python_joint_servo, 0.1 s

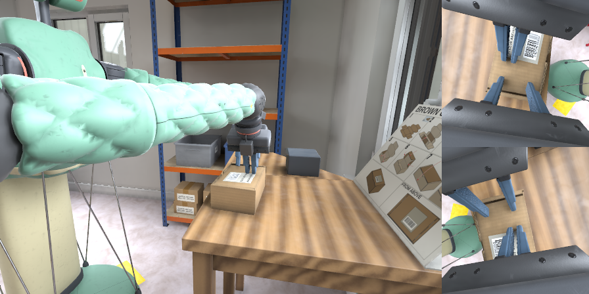R joints 81 37 -86 110 87 -71 -15, 724 1 882, 4 34 -94, 100 -6 2, 8. L joints 76 44 -80 113 88 -72 -27, 705 59 880, 1 -39 -92, -100 6 -4, 47. Torso joints 594. Base. Camera 802 -664 1110, -24 94 -24, 97 25 1
right.servo_j([1.421, 0.640, -1.502, 1.911, 1.513, -1.242, -0.260])
right.gripper.move(0.008)
left.servo_j([1.330, 0.763, -1.402, 1.979, 1.542, -1.261, -0.465])
left.gripper.move(0.047)
torso.move(0.594)
base.move(0.000, 0.000, 0.000)

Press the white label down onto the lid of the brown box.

right.servo_j([1.425, 0.677, -1.509, 1.924, 1.525, -1.236, -0.283])
right.gripper.move(0.009)
left.servo_j([1.327, 0.762, -1.407, 1.975, 1.546, -1.266, -0.466])
left.gripper.move(0.046)
